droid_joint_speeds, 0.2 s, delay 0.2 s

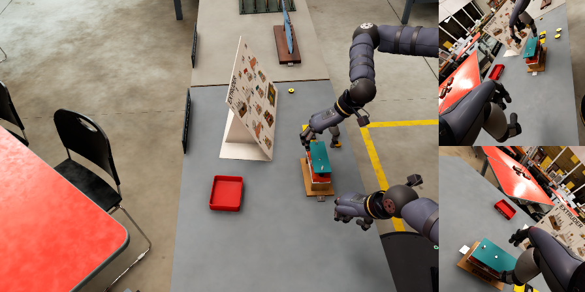R joints 79 25 -89 117 43 -83 79, 479 6 993, 0 0 -100, 97 26 0, 63, tips 15 8 125, 24 86 126, 6 86 126, -10 40 66, -21 39 59. L joints 30 96 -44 138 73 -40 16, 374 283 996, 0 0 -100, -82 57 0, 13, tips 18 -27 106, 17 -67 107, 6 -44 74, -10 -40 66, -22 -39 60. Torso joints 742. Base. Camera 488 973 1923, 23 -68 -70, -96 -25 -7

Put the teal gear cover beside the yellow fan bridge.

[-0.09, -0.01, -0.06, -0.04, -0.12, 0.05, 0.02, 0.35, 0.000, 0.000, 0.000, 0.000, 0.000, 0.000, 0.000, 0.000, 0.000, 0.000, 0.000, 0.000, 0.000, 0.000, 0.000, 0.00, 0.01, 0.00, 0.00, 0.00, 0.01, -0.01, 0.86, 0.000, 0.000, 0.000, 0.000, 0.000, 0.000, 0.000, 0.000, 0.000, 0.000, 0.000, 0.000, 0.000, 0.000, 0.000, 0.000, 0.000, 0.000, 0.00]
